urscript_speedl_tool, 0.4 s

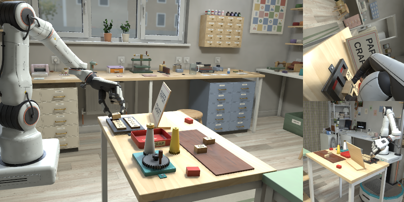R -166 372 1246, 30 81 -50, 93 -13 35, 20, tips 21 38 176, 21 94 177, 9 64 89, -14 60 79, -31 60 72. Camera 435, 1 24 97, 100 -3 0

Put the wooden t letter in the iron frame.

speedl(in_tool([0.005, 0.000, 0.014, 0.01, 0.03, 0.05]), a=5)
rq_move(246)
set_thumb([0.000, 0.000, 0.000])
set_index([0.000, 0.000, 0.000])
set_middle([0.000, 0.000, 0.000])
set_ring([0.000, 0.000, 0.000])
set_little([0.000, 0.000, 0.000])
